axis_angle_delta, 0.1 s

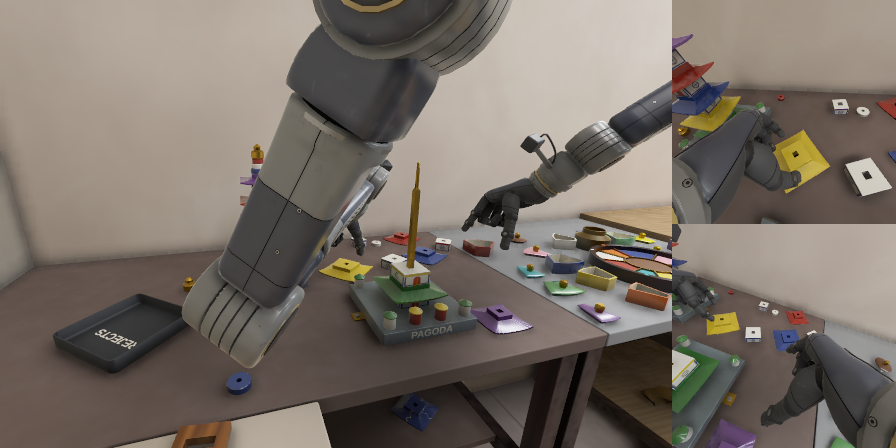R 398 -154 123, 0 42 -91, 100 0 0, 71, tips 15 -12 123, 15 104 124, 6 44 74, -10 40 66, -21 39 60. L 533 103 72, 24 -35 -90, -83 -55 -1, 40, tips 15 -9 125, 15 -84 125, 6 -44 74, -10 -40 67, -21 -39 60. Camera -125 319 334, 92 -27 -29, -28 -96 1

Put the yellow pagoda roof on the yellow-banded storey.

right position: 0.0 0.0 0.0; gripper: 7.1; thumb: 0.0 0.0 0.0; index: 0.0 0.1 0.0; middle: 0.0 0.0 0.0; ring: 0.0 0.0 0.0; little: 0.0 0.0 0.0
left position: 0.6 0.3 -0.3; rotation: 0.02 0.02 1.00 6.0; gripper: 4.0; thumb: 0.0 0.0 0.0; index: 0.0 0.0 0.0; middle: 0.0 0.0 0.0; ring: 0.0 0.0 -0.1; little: 0.1 0.0 -0.1
